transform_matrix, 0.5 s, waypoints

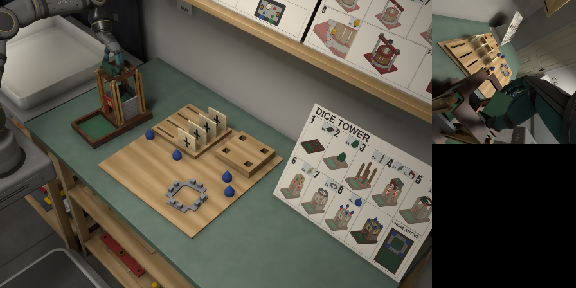R 497 34 217, -25 0 -97, -5 -100 1, 51, tips 13 6 105, 20 69 106, 5 69 105. Base. Camera -201 -1159 1119, 51 53 -68, 71 -70 0
matrix: 0.967 -0.045 -0.253 0.497 -0.046 -0.999 0.003 0.034 -0.252 0.009 -0.968 0.217; gripper: 0.051; thumb: 0.013 0.006 0.105; index: 0.020 0.069 0.106; middle: 0.005 0.069 0.105
base: 0.000 0.000 0.000

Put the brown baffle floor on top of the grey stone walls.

matrix: 0.967 -0.046 -0.252 0.497 -0.047 -0.999 0.004 0.034 -0.252 0.008 -0.968 0.188; gripper: 0.036; thumb: 0.014 0.026 0.103; index: 0.019 0.060 0.105; middle: 0.005 0.058 0.103
